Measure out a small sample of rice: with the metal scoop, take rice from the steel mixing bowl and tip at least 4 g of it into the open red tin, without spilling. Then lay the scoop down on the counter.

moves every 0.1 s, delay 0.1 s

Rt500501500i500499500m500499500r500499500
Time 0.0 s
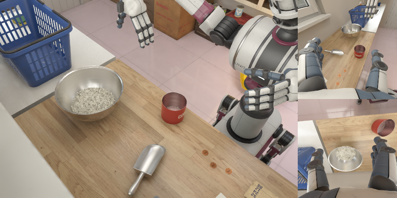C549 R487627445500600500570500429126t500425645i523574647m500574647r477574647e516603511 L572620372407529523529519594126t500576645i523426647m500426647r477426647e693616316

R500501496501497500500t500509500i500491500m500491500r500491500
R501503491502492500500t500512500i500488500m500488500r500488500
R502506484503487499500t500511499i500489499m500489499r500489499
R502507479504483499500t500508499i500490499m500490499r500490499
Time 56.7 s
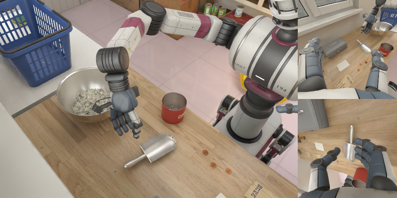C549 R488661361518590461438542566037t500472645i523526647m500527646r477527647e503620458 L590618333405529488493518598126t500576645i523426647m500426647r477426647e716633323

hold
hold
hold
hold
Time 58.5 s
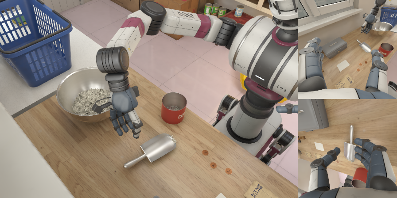C549 R488661361518590461438542566037t500472645i523526647m500527646r477527647e503620458 L590618333405529488493518598126t500576645i523426647m500426647r477426647e716633323

hold
hold
hold
hold
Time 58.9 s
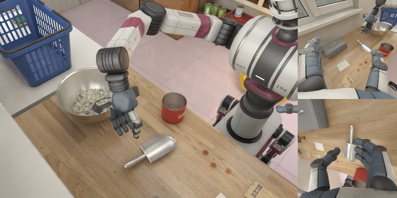C549 R488661361518590461438542566037t500472645i523526647m500527646r477527647e503620458 L590618333405529488493518598126t500576645i523426647m500426647r477426647e716633323

done
